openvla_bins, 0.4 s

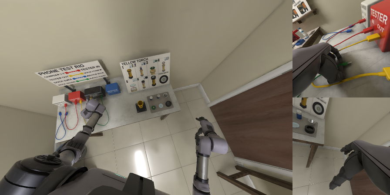R 376 215 715, 0 36 93, 30 -89 35, 96, tips 15 -12 123, 26 105 124, 5 106 125, -16 106 122, -40 102 103. L -519 138 891, -13 22 97, 81 -54 24, 0, tips 15 -36 106, 22 -54 108, 5 -44 71, -11 -40 63, -27 -38 57. Base. Head 17 69. Camera 876, 0 -36 -93

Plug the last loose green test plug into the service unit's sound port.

128 128 128 128 128 128 255 128 128 128 128 128 128 128 128 128 128 128 128 128 128 128 128 121 111 128 128 128 0 128 128 128 128 129 128 128 128 125 128 128 126 128 128 126 128 128 128 128 128
